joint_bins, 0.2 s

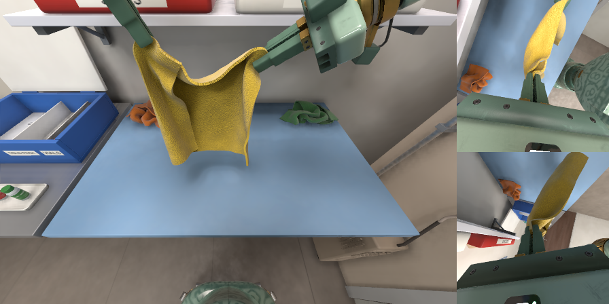R joints 141 50 -100 115 144 -51 144, 486 -55 1132, 22 78 -58, -88 -10 -46, 3. L joints 152 39 -97 98 -82 104 133, 470 121 1172, 15 -32 -94, -97 -23 -8, 4. Torso joints 201. Base. Head 0 50. Camera 207 0 1229, 64 0 -77, 0 -100 0

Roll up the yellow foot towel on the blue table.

136 124 138 108 150 88 116 0 123 135 129 135 126 123 102 0 128 128 128 128 128 128
